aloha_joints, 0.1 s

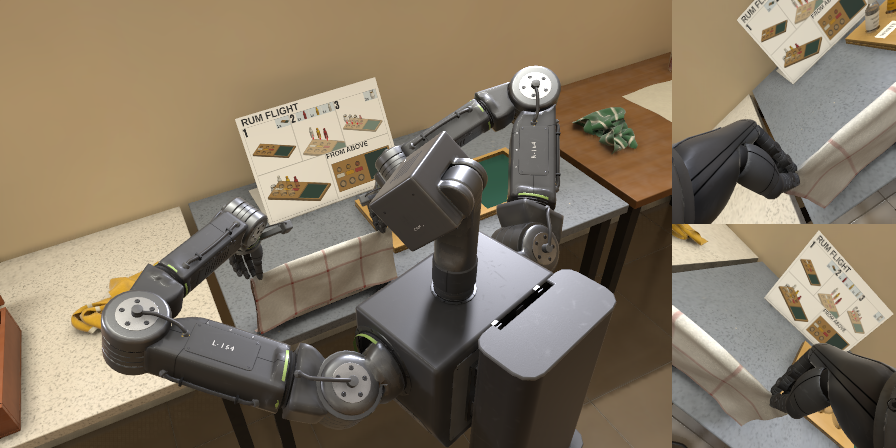R joints 141 47 -128 136 87 -71 97, 404 -166 164, -16 5 -99, 95 -26 -16, 0, tips 12 29 105, 18 38 104, 3 37 105, -11 38 102, -23 40 92. L joints 118 44 -108 116 85 -67 59, 481 114 164, -16 4 -99, -95 26 17, 0, tips 13 -26 104, 17 -37 104, 4 -36 105, -10 -38 103, -24 -40 92. Torso joints 636. Base. Camera -339 480 991, 63 -45 -64, -64 -77 -9
[2.058, 0.767, -1.888, 2.033, 1.488, -1.173, 1.034, 0.00, 0.013, -0.026, 0.104, 0.017, -0.037, 0.104, 0.004, -0.036, 0.105, -0.010, -0.038, 0.103, -0.024, -0.040, 0.092, 2.466, 0.819, -2.241, 2.365, 1.518, -1.244, 1.701, 0.00, 0.012, 0.029, 0.105, 0.018, 0.038, 0.104, 0.003, 0.037, 0.105, -0.011, 0.038, 0.102, -0.023, 0.040, 0.092, 0.636, 0.000, 0.000, 0.000]

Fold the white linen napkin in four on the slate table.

[1.996, 0.700, -1.909, 1.921, 1.424, -1.109, 1.015, 0.00, 0.014, -0.034, 0.102, 0.017, -0.033, 0.102, 0.003, -0.035, 0.104, -0.010, -0.038, 0.103, -0.024, -0.040, 0.092, 2.377, 0.810, -2.269, 2.284, 1.397, -1.208, 1.680, 0.00, 0.013, 0.042, 0.100, 0.017, 0.033, 0.102, 0.004, 0.035, 0.104, -0.011, 0.038, 0.102, -0.023, 0.041, 0.092, 0.636, 0.000, 0.000, 0.000]
